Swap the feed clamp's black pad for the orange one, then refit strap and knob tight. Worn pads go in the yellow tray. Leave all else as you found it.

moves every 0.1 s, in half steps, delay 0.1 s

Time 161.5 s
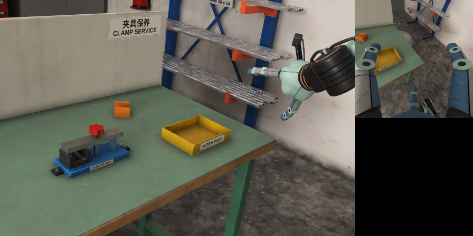C525 R574573477490544589595530496142t500418647i571541647m429541647e652498435

hold
B501502500
B505506500
B510511500
B515517500
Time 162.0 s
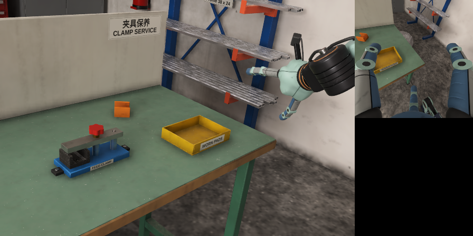C525 R571572477490544589595531496142t500418647i571541647m429541647e649498435

B519523500
B522527500
B525530500
B527533500
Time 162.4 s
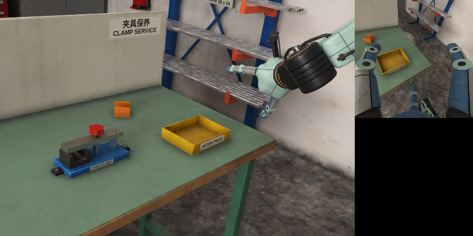C525 R558573477490544589595530496142t500418647i571541647m429541647e638498435

B528535500
B529535499
B529535499
B527533500
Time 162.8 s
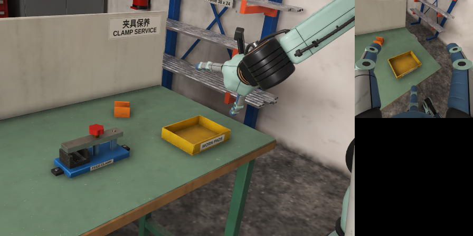C525 R538572477490544589595530496142t500418647i571541647m429541647e619498434

B525531500
B523527500
B519523500
B514518500
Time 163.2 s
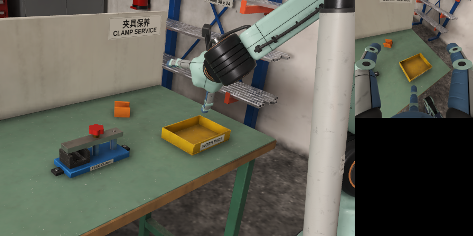C525 R519573477490544589595530496142t500418647i571541647m429541647e598498434

B510513500
B506507500
hold
hold
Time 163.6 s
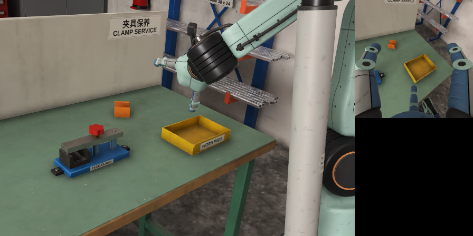C525 R514573476490544589595530496142t500418647i571541647m429541647e593498434

hold
hold
hold
R497502499498504508500t500511500i491495500m509495500
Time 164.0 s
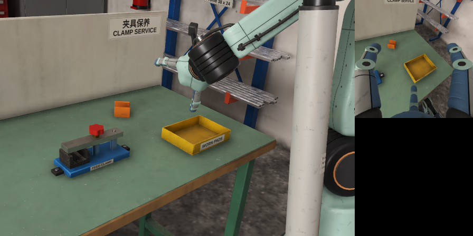C525 R515573476490544589595530496142t500418647i571541647m429541647e593498434

R494502499493510519500t500512500i490494500m510494500
R487504499488518532500t500511500i490495500m510495500
R482506498484526547500t500507499i491495499m509495499
R476510497480536559500t500506500i491495500m509495500
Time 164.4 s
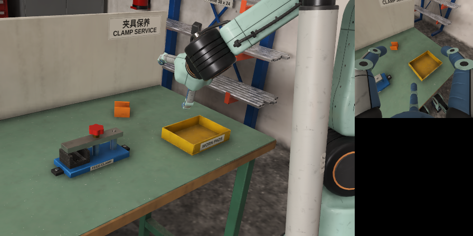C525 R513573476490548587587547484123t500430647i560535647m440535647e592498433

R473510496477542566500t500505500i491494500m509494500
R472510497477544566500t500506500i490494500m510494500
R474510498477548566500t500507500i490494500m510494500
R473510496477550566500t500508500i490494500m510495500
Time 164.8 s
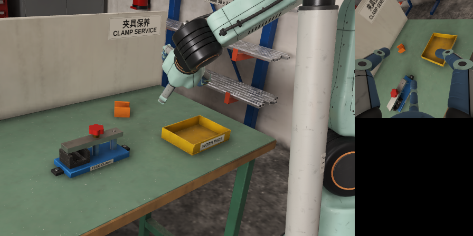C525 R507576475491558581545575451101t500437647i549528647m451528647e589498433

R472510497477552566500t500508500i490494500m510494500
R472512497476554562500t500508500i490494500m510494500
R473512496478556561500t500508500i490494500m510494500
R474510498479556558500t500509500i495498500m505497500
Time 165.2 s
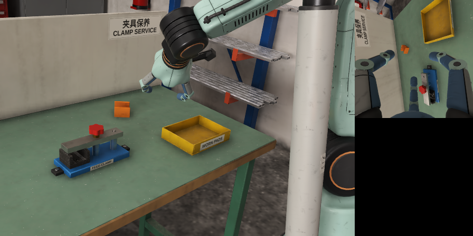C525 R501579474492568573482571432077t500447647i538522647m462522647e584498433

R473510496477558556500t500511500i495497500m505497500
R472510497477562556500t500512500
R472512497478564553500t500502500i495497499m505497499
R474512498479564551500t500511497i483490494m517490494
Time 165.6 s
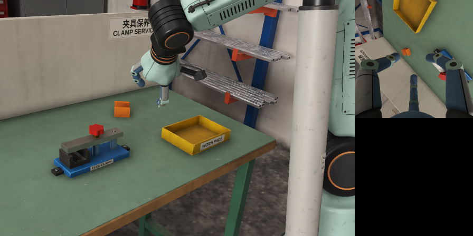C525 R495581474493576565428541444060t500460647i532518647m468518647e580499432

R474510498479566551500t500505499i495497499m505497499
R473510496479568548500t500514497i488493496m512493496
R472510497480570545500t500499502i509505503m491505503
R472512497479570541500t500497501
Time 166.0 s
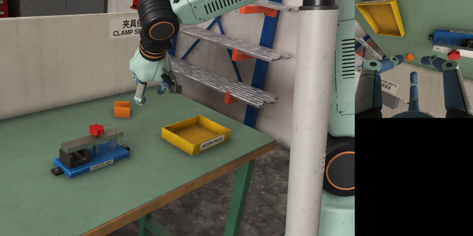C525 R489584473494583555401502486037t500469645i521512644m479512644e574499433

R473512499479572541500
R474510498481572539500
R473510496481574537500
R473512496481574532500
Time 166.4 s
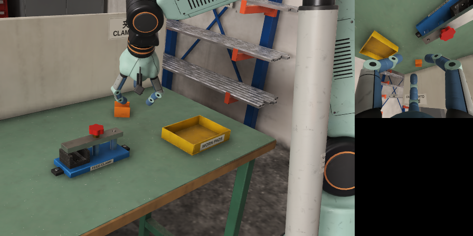C525 R483587472495589544413474542055t500464646i531518647m469517647e568501434

R473512499480576531500
R473512499481578529500
R473512496482580527500
R473512496482578524500
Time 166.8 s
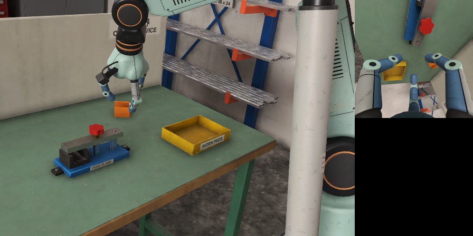C525 R477589471497594533460469586055t500464646i531518647m469518647e561504436

R473510499483578521500
R473510499482580519500
R473512499482582517500
R473512496483582514500
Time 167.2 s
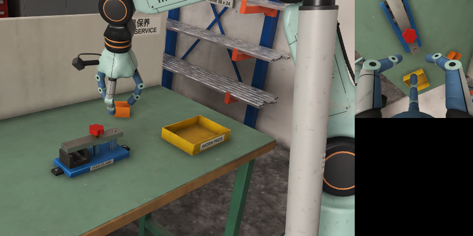C525 R471592470498598521522480596055t500464646i531518647m469518647e554507438

R473512496485582513500
R474512498485582510500
R473512499484582506500
R474512498485574503500
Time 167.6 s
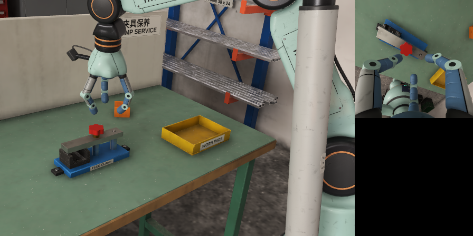C525 R465595469499600509576495565055t500464646i531518647m469518647e548511440

R479510497488564503500
R487506499491546501500
R493502500496526501500
R496502501497512499500
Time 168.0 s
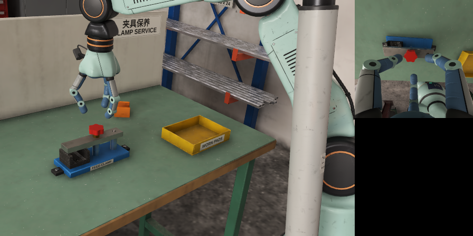C525 R461596469500600500596500528055t500464646i531518647m469518647e542515443

hold
hold
hold
R498504497t500502500i497498499m503498499
R497510495500502500500t500507499i490494497m510494497
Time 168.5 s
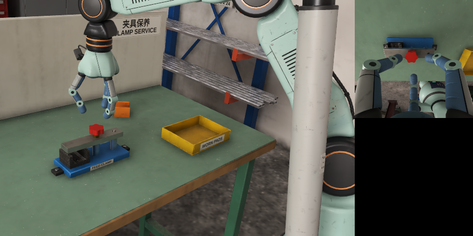C525 R461597469500600500597500525055t500464646i531518647m469518647e541516443

R497520492t500502500i496498499m504498499
R497530492t500508498i490494497m510494497
R497536495501502502500t500498501i504503502m496503502
R498540497
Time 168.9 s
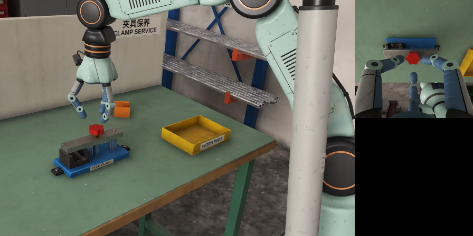C525 R460601467500600500597500524042t500468646i525514645m475514645e540516443

R499536498500500500500i507504502m493504502
R500528500t500505500i496497500m505497500
R500518500t500512500i490494500m510494500
R500508500t500512500
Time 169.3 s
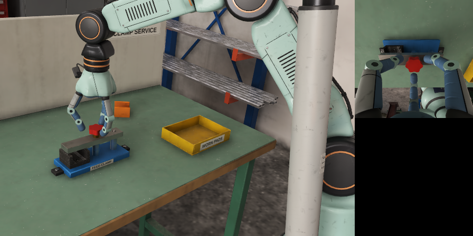C525 R460609467500600500597500524044t500469647i526515647m474515647e538518444

Rt500503500i498499500m501499500
Rt500504498i492496496m509495496
R500502500t500513492i480489488m521488488
Rt500521488i472484481m529483481
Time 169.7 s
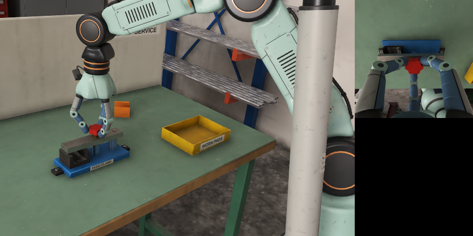C525 R460610467500600500597500524032t500477646i521512647m478512647e538518444

Rt500517491i476487485m525486484
Rt500514493i479488488m523487487
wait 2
R498498501500468500500i479489488
R498498501500432500500t500516492i477488486m524487485
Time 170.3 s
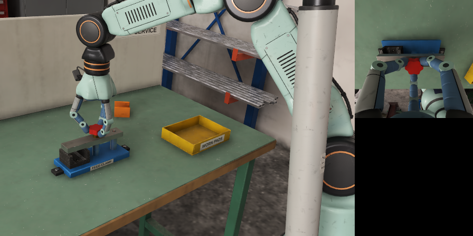C525 R460610467500600500597500524028t500478645i519511645m480511646e538518444

R500498500500410500500t500519491i475486484m528485483
R500498500498398501500t500521489i472484481m531484480
R498498501498392501500t500522488i471483480m532483478
R499498503501390502500
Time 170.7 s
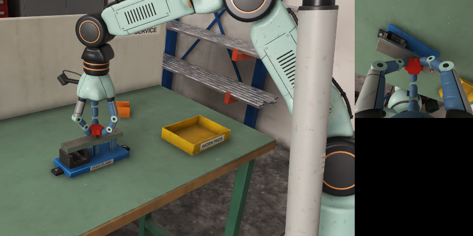C525 R460610467501600500564500577028t500479645i519511645m479511646e538518444

R501498502501390502500
R501498502500392500500
R499498503500392500500
R499498503498392501500
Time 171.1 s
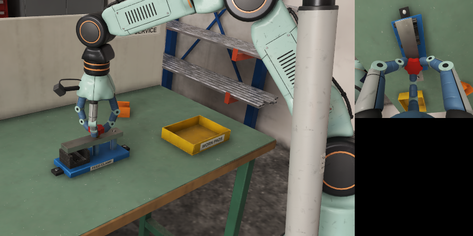C525 R460610467500600500476500597028t500478645i519510645m479510645e538518444

R499498503498392501500
R499498503500392500500t500523487m532485478
R499498503500390500500
R499498503500392500500
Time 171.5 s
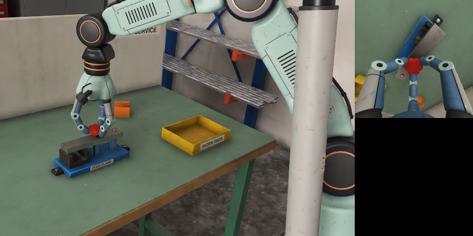C525 R460610467500600500417500556028t500478645i519510645m480510645e538518444

R498496504498392501500
R497496502498390501500
R497496502501392502500
R498496501501390502500m530485480
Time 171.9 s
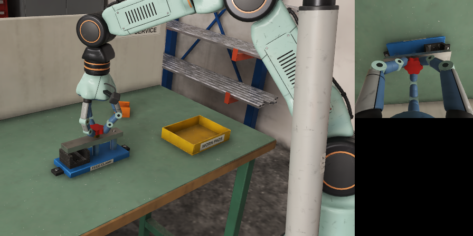C525 R460610467500600499403500477028t500478645i520509645m481510645e538518444

R497496502500392500500
R497496502498392501500
R497496502499390503500
R497496502501390502500
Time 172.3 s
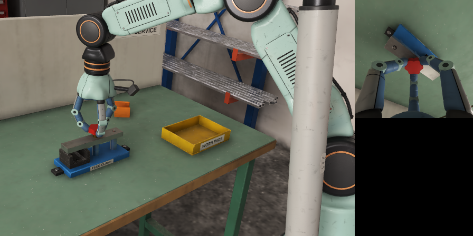C525 R460610467500600499460500408028t500478644i520509645m481511645e539518444

R497496502500390500500i469485479m530483480
R498496501500390500500
R498496501499390503500
R497496499499392503500t500517492i476488486m524486486
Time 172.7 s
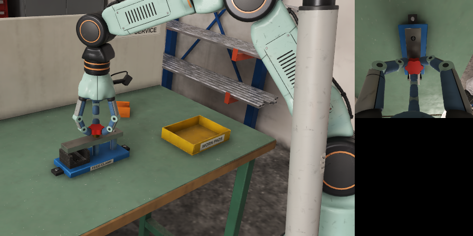C525 R460610467501600500532500405028t500479644i520510645m481511645e538518444

R497496499500406500500t500506497i491495496m509495496
R497496499500422500500t500499500i501500500m500501500
R498498501501454502500t500497500i503501500m498502500
R498498501t500495500i504502500m497502500
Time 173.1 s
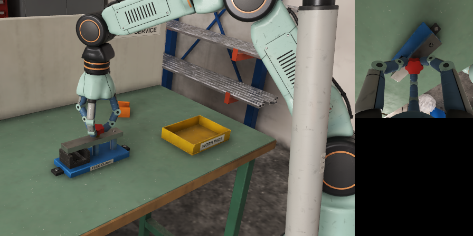C525 R460609467500600500588500453031t500477644i521512646m479512646e538518444

R500498500500498500500t500488501i509505500m492505500
Rt500491502i509505501m491505501
Rt500493502i506504501m493504501
Rm497502500
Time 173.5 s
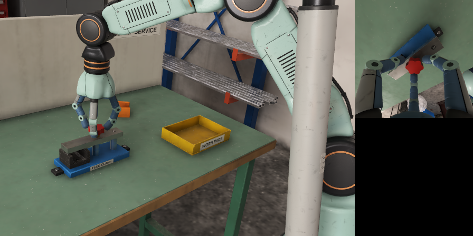C525 R460609467500600500590500456047t500468645i528515646m473516646e539518444

R500502500500506500500
R500500500500538500500t500499500
R500500500500574500500
R500500500500594500500
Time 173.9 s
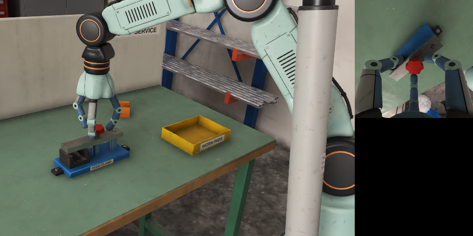C525 R460609467500600500579500438053t500465647i530517647m470518646e539518444

R500500500500604500500
R500500500500608500500
R500500500500608500500
R500500500499608498500
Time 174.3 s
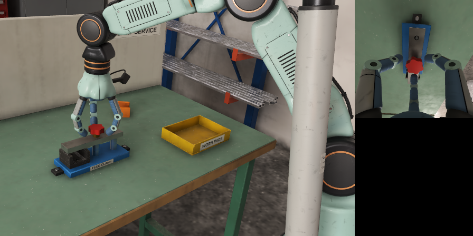C525 R460609467499600500521500402054t500465647i530517647m470518646e539518444

R500500500499610498500
R500500500502610499500
R500500500502610499500
R500500500500610500500
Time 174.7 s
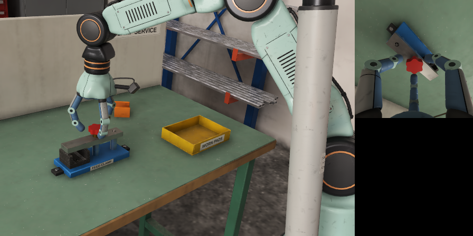C525 R460609467500600500442500418054t500465647i530517647m470518646e539518444

R500500500500610500500
R500500500500608500500
R500500500500610500500
R500500500500608500500
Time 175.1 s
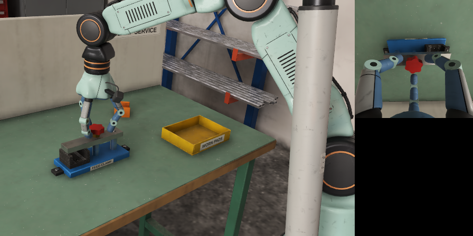C525 R460609467500600500401500489054t500465647i530517647m470518646e539518444

R500500500500610500500
R500500500500610500500
R500500500500610500500
R500500500500608500500
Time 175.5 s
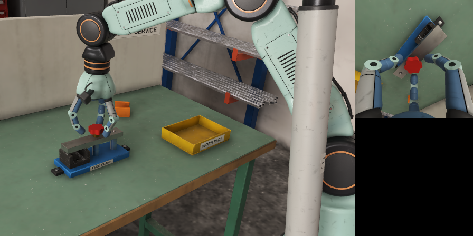C525 R460609467500600500425500566054t500465647i530517647m470518646e539518444

R500500500500608500500
R500500500500608500500
R500500500500610500500
R500500500500610500500
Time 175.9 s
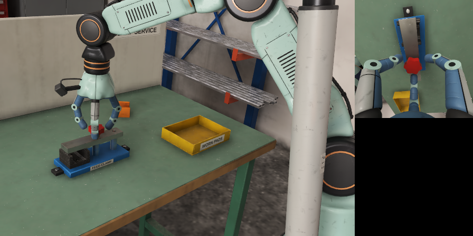C525 R460609467500600500497500600054t500465647i530517647m470518646e539518444

R500500500500608500500t500506500i495497500m504497500
R500500500500602500500t500512500i490494500m509494500
R500500500500586500500t500512500i489494500m509494500
R500500500500552500500t500512500i489494500m510494500
